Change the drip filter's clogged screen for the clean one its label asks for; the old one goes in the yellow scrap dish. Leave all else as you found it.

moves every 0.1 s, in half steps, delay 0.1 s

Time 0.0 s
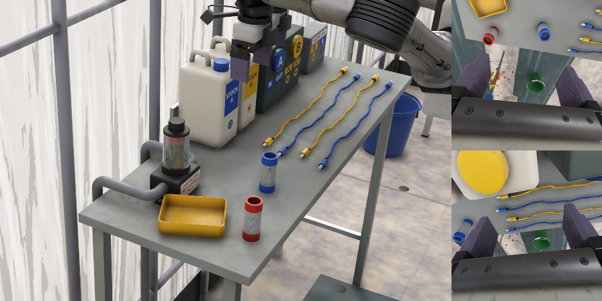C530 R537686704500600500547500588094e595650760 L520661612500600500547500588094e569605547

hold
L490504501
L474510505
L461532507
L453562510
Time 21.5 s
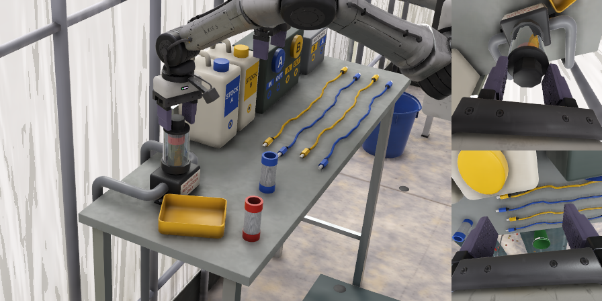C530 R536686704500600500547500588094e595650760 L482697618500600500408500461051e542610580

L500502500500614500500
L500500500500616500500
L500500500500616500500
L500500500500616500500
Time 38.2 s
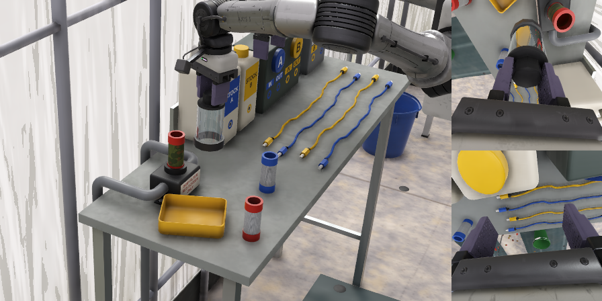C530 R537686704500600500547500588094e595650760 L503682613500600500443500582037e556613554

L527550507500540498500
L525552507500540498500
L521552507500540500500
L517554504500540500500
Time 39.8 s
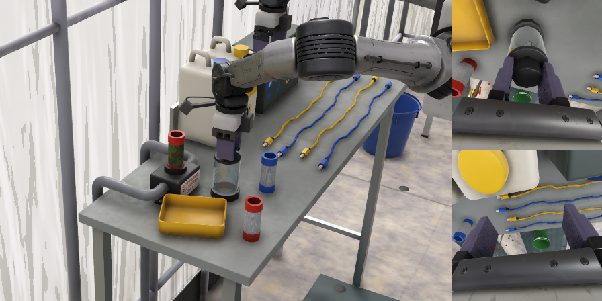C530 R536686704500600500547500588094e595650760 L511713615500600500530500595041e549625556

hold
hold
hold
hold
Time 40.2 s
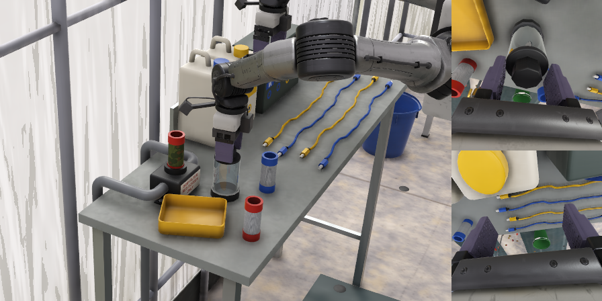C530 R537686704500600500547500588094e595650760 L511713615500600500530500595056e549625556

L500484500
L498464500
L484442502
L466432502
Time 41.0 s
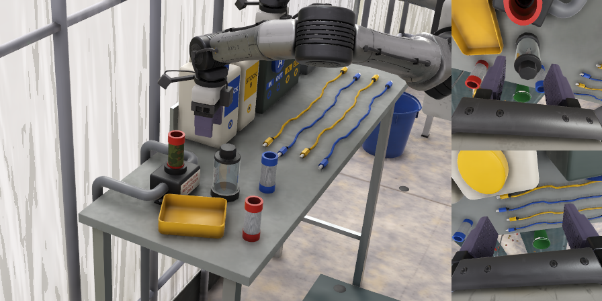C530 R536686704500600500547500588094e595650760 L494698617501600500530500595056e546620562

L422506506
L450506502
L476506501
hold
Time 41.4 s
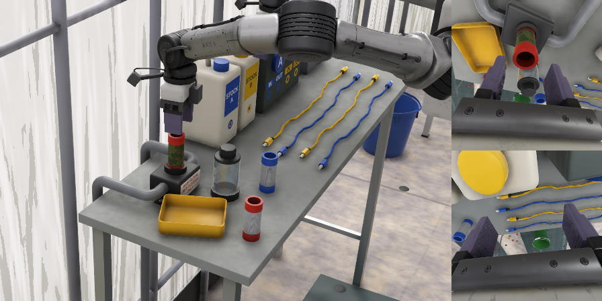C530 R536686704500600500547500588094e595650760 L482699617501600500530500595056e541622570

hold
hold
L500518498
L498538498
L500550498
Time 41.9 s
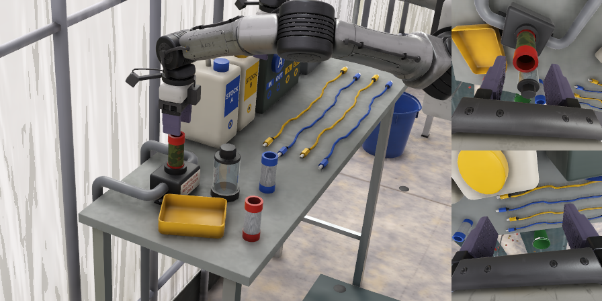C530 R536686704500600500547500588094e595650760 L482701617500600500530500595056e540623571

L500544500
L500528500
hold
hold
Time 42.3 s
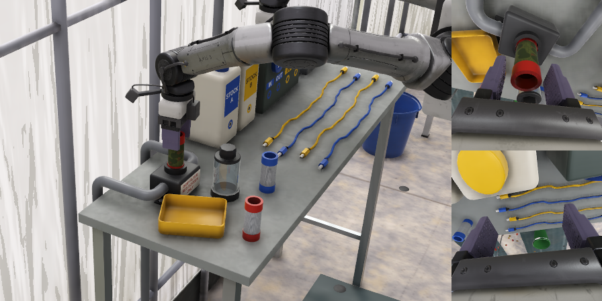C530 R536686704500600500547500588094e595650760 L482708617500600500530500595056e539626572

L500500500500500500492
hold
hold
hold
L500500500500500500492
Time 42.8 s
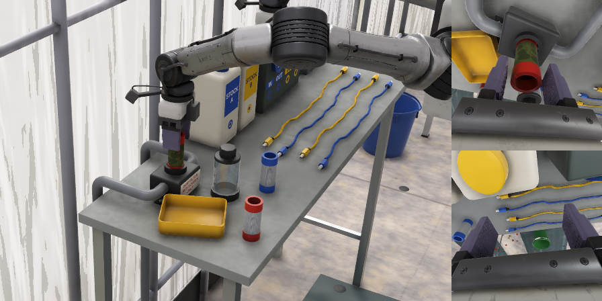C530 R537686704500600500547500588094e595650760 L482709617500600500530500595048e539626572

hold
L500500500500500500492
hold
hold
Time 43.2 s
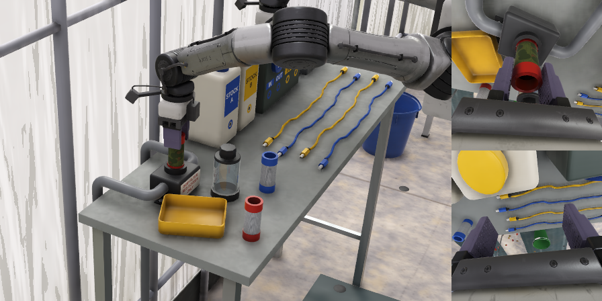C530 R537686704500600500547500588094e595650760 L482709617500600500530500595037e539626572

hold
L500500498500500500492
hold
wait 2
L500480502
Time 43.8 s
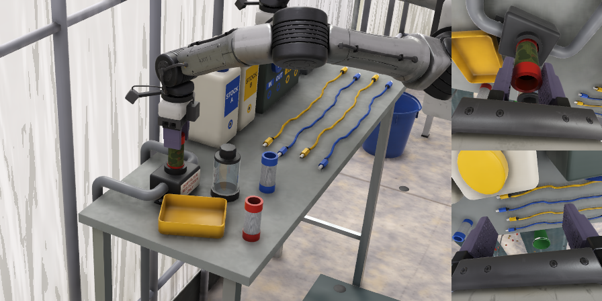C530 R537686704500600500547500588094e595650760 L482709617500600500530500595037e539626572

L502462498
L507458477
L516472450
L528496422
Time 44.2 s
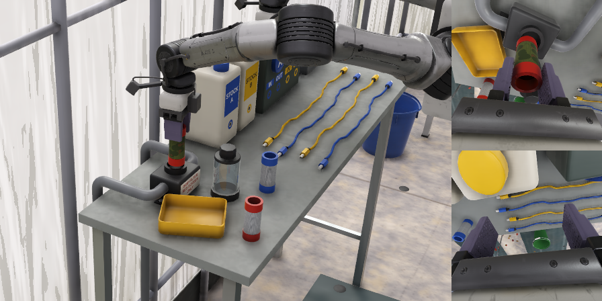C530 R536686704500600500547500588094e595650760 L484701611500600500530500595037e543623566

L536518405
L539534396
L536540403
L528536424500500500500e542546436
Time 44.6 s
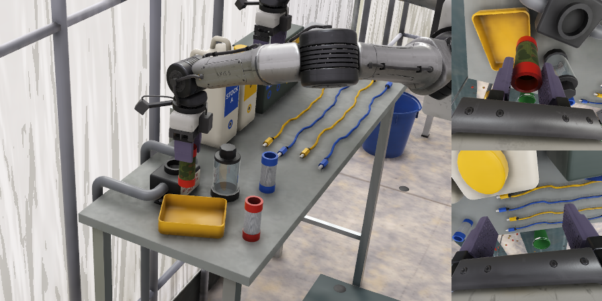C530 R537686704500600500547500588094e595650760 L491707592500600500530500595037e552630549

L518526449e529536458
L509512475
hold
hold
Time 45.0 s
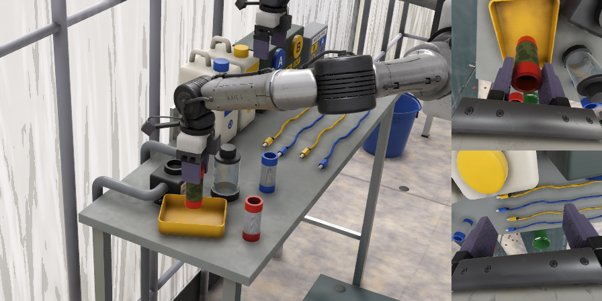C530 R536686704500600500547500588094e595650760 L493710586500600500530500595037e557635543

hold
L500512500
L500526500
L500542500
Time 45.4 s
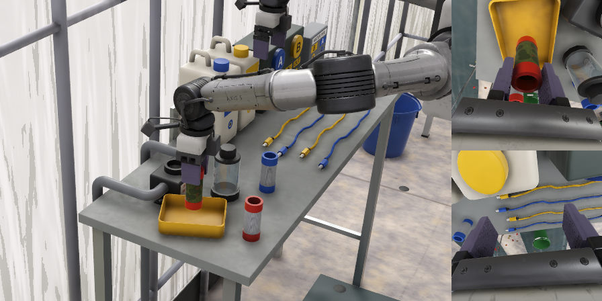C530 R537686704500600500547500588094e595650760 L493713585500600500530500595037e556635544

L500548500
L500540500
L500526500500500500519
L498512500
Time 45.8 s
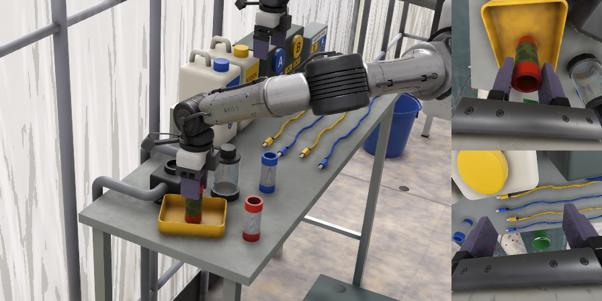C530 R537686704500600500547500588094e595650760 L493721585500600500530500595037e553636546

hold
hold
hold
hold
hold
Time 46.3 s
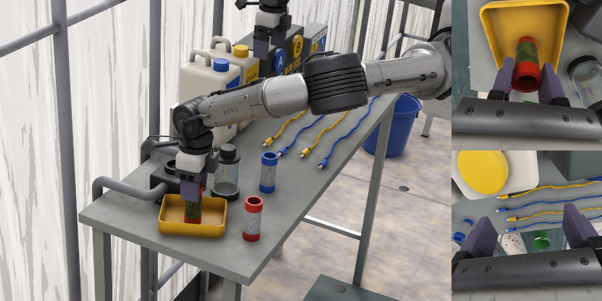C530 R537686704500600500547500588094e595650760 L493722585500600500530500595045e553636546

hold
hold
hold
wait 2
L500486500
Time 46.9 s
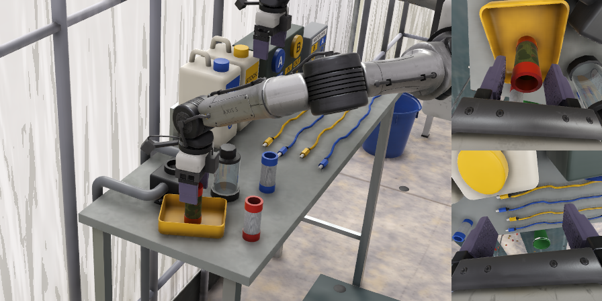C530 R537686704500600500547500588094e595650760 L493722585500600500530500595056e553636546

L502470500
L508448499
L517438494
L544446482
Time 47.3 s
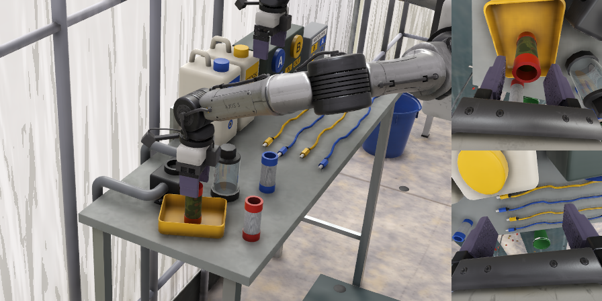C530 R536686704500600500547500588094e595650760 L494714585500600500530500595056e557635542

L569466473
L582490475e583654427
L582506477e578680452
L582516475e579666474
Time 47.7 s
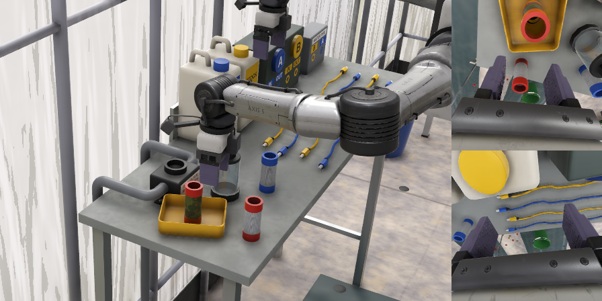C530 R537686703500600500547500588094e595651760 L508708581500600500530500595056e573662529

L584522467e585628483
L573520470e571582489
L552516479e551532487
L527510488e527504490
